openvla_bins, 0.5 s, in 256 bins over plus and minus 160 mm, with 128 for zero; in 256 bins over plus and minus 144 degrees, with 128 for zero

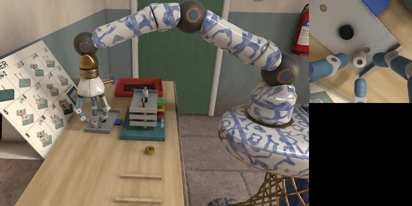R -211 46 846, -2 89 45, 16 45 -88, 38, tips 0 -27 146, 24 13 147, -23 14 147. Base. Camera 487, 2 -89 -45

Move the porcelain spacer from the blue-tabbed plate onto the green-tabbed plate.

127 142 136 128 128 128 43 128 133 128 123 125 128 134 124 128 128 128 128
